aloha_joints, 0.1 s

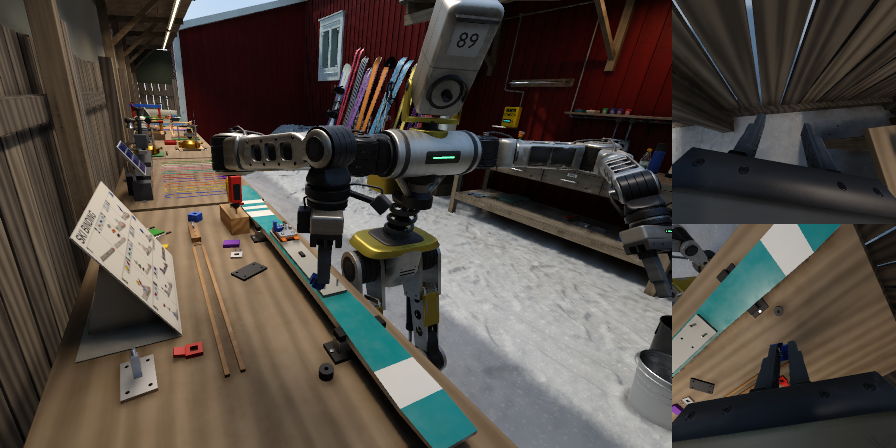R joints 86 95 -75 117 -84 100 -43, 314 -429 241, 0 0 -100, 91 -42 0, 13. L joints 95 48 -98 103 -117 55 -131, 576 171 223, 62 -18 -77, -28 -96 0, 50. Torso joints 458. Base. Camera 747 -640 515, -83 44 -36, 45 89 6
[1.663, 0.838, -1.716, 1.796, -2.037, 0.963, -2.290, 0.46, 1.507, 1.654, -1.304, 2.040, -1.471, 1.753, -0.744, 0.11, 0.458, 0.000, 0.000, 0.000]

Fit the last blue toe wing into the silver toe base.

[1.664, 0.839, -1.716, 1.798, -2.038, 0.964, -2.288, 0.46, 1.508, 1.656, -1.303, 2.043, -1.471, 1.753, -0.744, 0.00, 0.458, -0.047, 0.000, -0.002]
